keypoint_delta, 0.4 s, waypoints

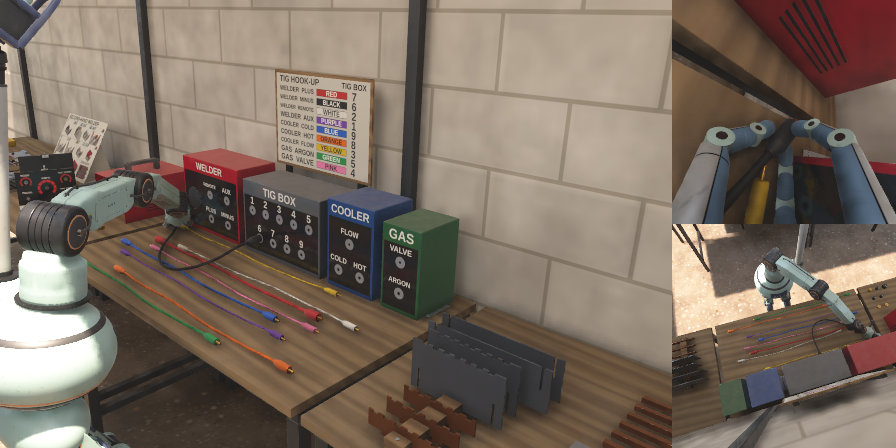R -593 762 2228, -22 52 83, 78 -42 47, 24, tips 0 -20 146, 16 9 146, -18 13 146. Base. Camera 782, 0 33 94, 100 -1 0

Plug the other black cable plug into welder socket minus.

R501494498515493509484509491t500518492i480488487m524483486 B500500500
